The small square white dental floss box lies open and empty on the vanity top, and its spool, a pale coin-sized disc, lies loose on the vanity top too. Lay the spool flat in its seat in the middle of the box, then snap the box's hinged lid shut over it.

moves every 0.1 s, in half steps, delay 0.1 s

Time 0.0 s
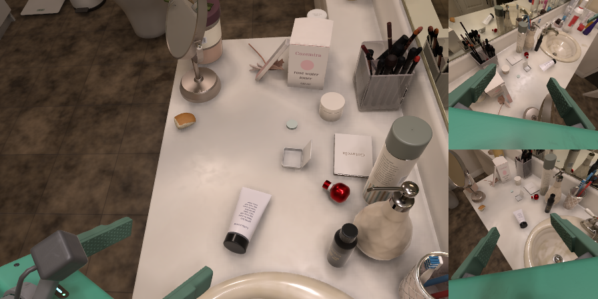C554 R471591285549563561583489445104e353560282 L498579409542557430413505452104e392565406

hold
B504501500
B515505500
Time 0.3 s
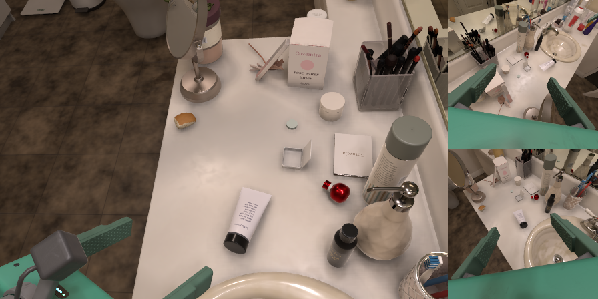C554 R471591285549563561583489445104e353560282 L498579409542557430413505452104e392565406

B530510500
B543515500
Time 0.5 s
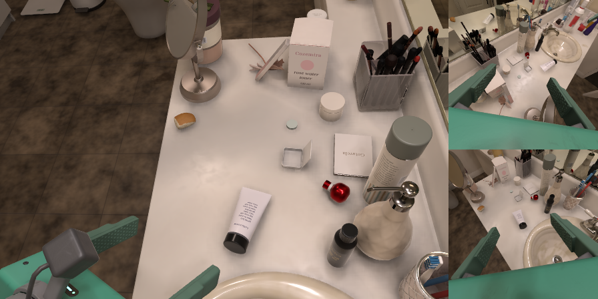C554 R474591285549563561583490445104e356560283 L502579409542557430413505452104e395565407

B550517499
B552517499
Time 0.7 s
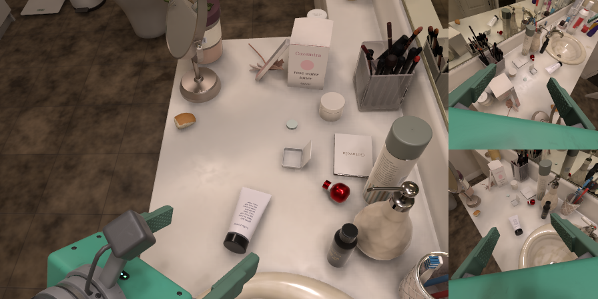C554 R486591288549563561583489445104e365560286 L513579412543557430413506452104e404565409

B551516500
B543514500
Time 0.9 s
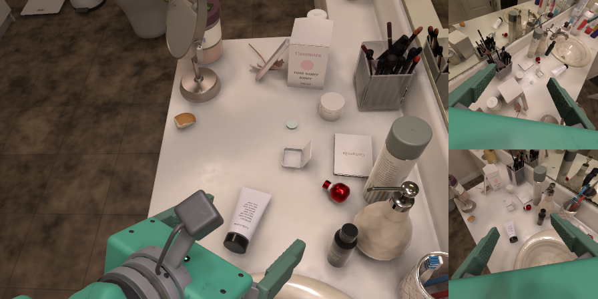C554 R497591291549563561583489445104e376560289 L525579415542557430412506452104e416565412

B530510500
B515505500
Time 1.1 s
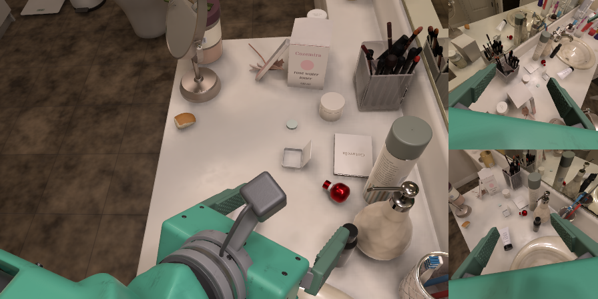C554 R507591294549563561583489445104e387560291 L534578418542557430412506452104e426565415

hold
hold
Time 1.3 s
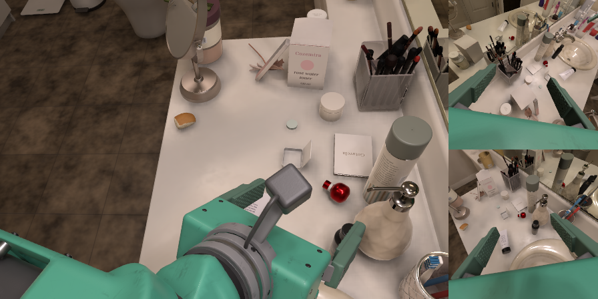C554 R509591294549563561583489445104e391560292 L537579418542557430412506452104e431565416

hold
hold
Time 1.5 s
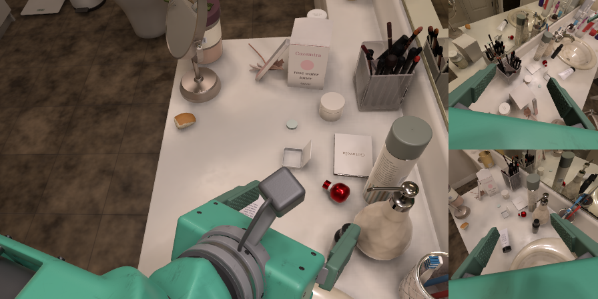C554 R508591294549563561583489445104e391560292 L536579418542557429412505452104e430565416

hold
hold
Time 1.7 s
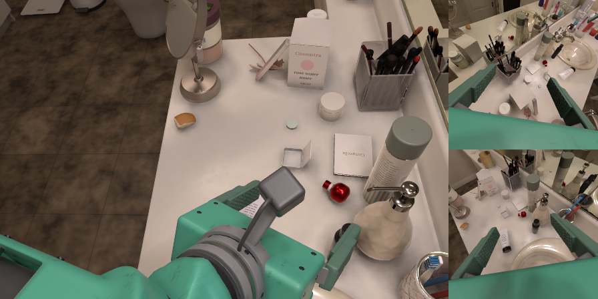C554 R508591294549563561583489445104e390560292 L536579418542557430412505452104e430565415

R504506516503506500497
R506514536508514500490
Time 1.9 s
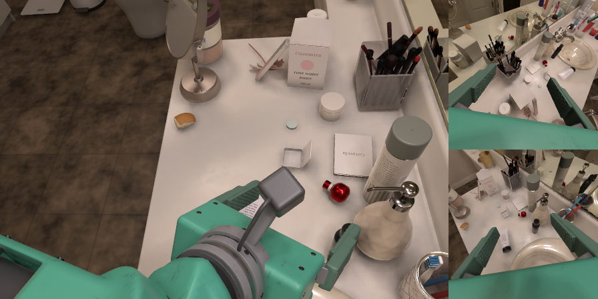C554 R508591294549563561582489444104e390560292 L536579418542557430412505452104e430565415

R509526565514522501500
R514534585519526496482
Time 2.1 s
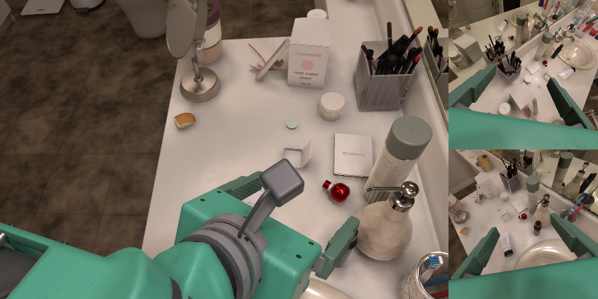C554 R509593299552561560579492439104e388560292 L536579418542557430412506452104e430565415

R516540600522526491500
R516542605524524488484
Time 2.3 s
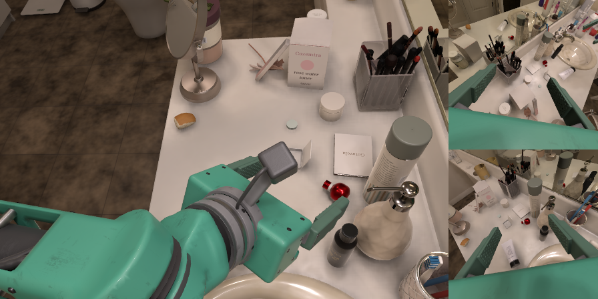C554 R511597308558556559573495432090e383559292 L536579418542557430412505452104e430565415

R515546607525522485500
R516548605525520482493
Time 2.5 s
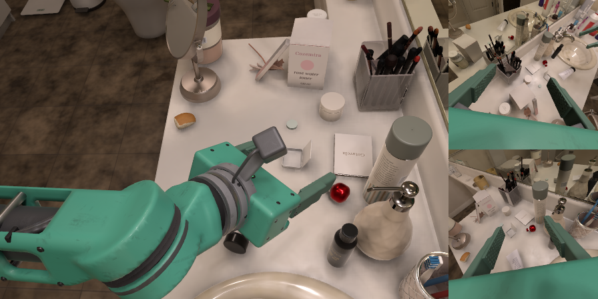C554 R512601318565549558568498426079e378559290 L536579418542557430412505452104e430565415

R516552602521518481500
R513556600518516484490
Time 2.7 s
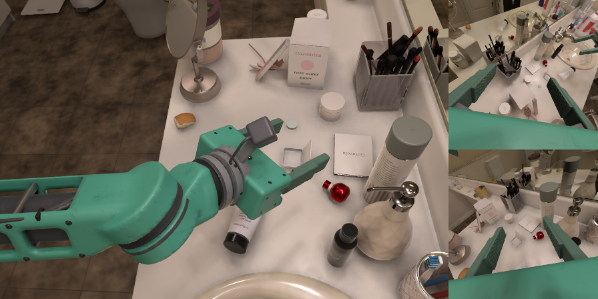C554 R514606329571541557563500422071e377560286 L536579418542557430412505452104e430565415

R513560600513518488500
R512562592510520493490
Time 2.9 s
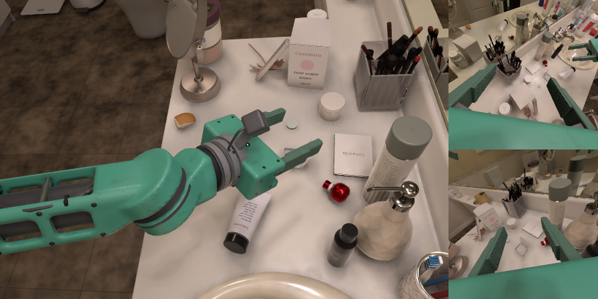C554 R515612338576534555558501419064e378563281 L536579418542557430412506452104e430565415

R511556577504518499500
R509546560500516503500
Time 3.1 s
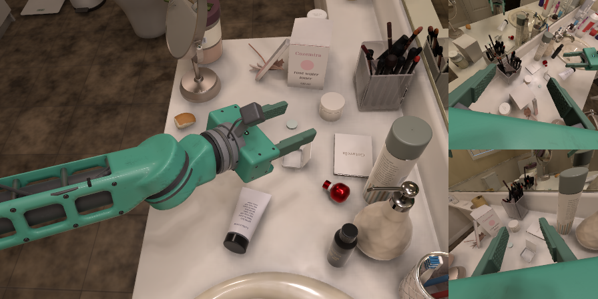C554 R517618347581531551552503415057e383565279 L536579418542557430412506452104e430565415

R508536550497514503500
R504538548497514506494e561464528 Le500502500
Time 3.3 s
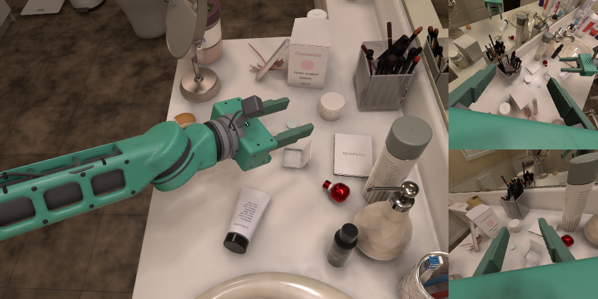C554 R518622353583532546548503412057e390563279 L536579418542557430412506452104e430565415

R505546553494514511500e565466538 Le500504500
R507554554491516519500
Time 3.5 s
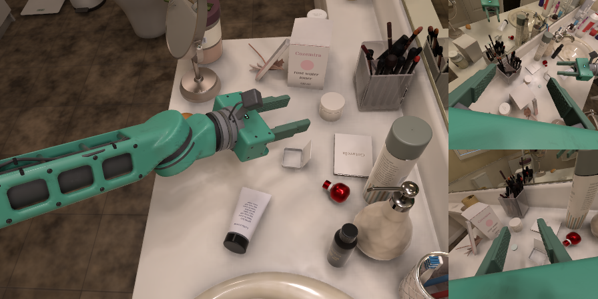C554 R518626357584534542543503410051e396559282 L536579418542557430412506452104e430565415

R506562560488518525494e578462566 Le500502500
R502572564485516531500e581466581 Le500504500
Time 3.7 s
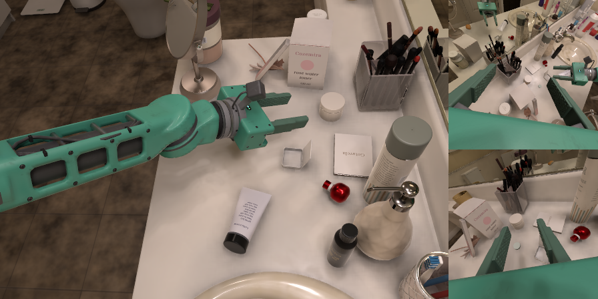C554 R519631363584541536538502408050e403556287 L536579418542557430412506452104e430565416

R501584562485514533497e578480586
R507590551488510531500e571500579 Le500496500
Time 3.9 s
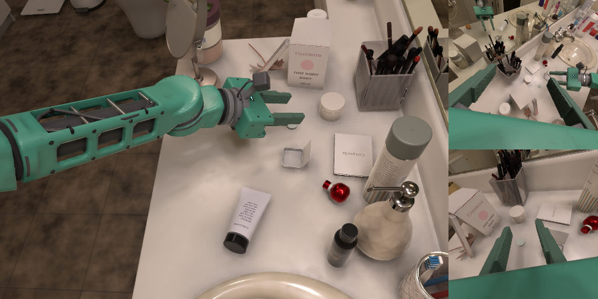C554 R519638369581551529533501406044e411553294 L536579418542557430413506452104e430566416

R509588536491508525500e556518563 Le499492499
R506568519494504517500e540520542 Le499490499
